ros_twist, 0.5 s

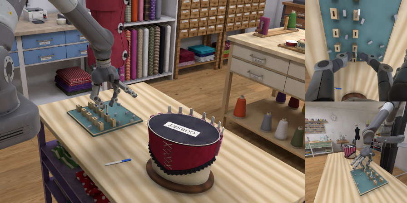R 589 210 875, 6 -1 -100, 99 -10 6, 19, tips 0 -22 176, 30 124 157, 0 20 178, -30 125 157. Base. Camera -201 -898 1520, 63 65 -42, 73 -68 4

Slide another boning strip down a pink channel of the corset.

twist: {linear: {x: -0.001, y: 0.000, z: -0.008}, angular: {x: 0.00, y: 0.00, z: 0.00}}
gripper: {position: 0.001}
thumb: {thumb_x: 0.000, thumb_y: 0.014, thumb_z: 0.000}
index: {index_x: 0.000, index_y: 0.000, index_z: 0.000}
middle: {middle_x: 0.000, middle_y: -0.014, middle_z: 0.000}
ring: {ring_x: 0.000, ring_y: 0.000, ring_z: 0.000}
cmd_vel: {linear: {x: 0.000, y: 0.000}, angular: {z: 0.000}}
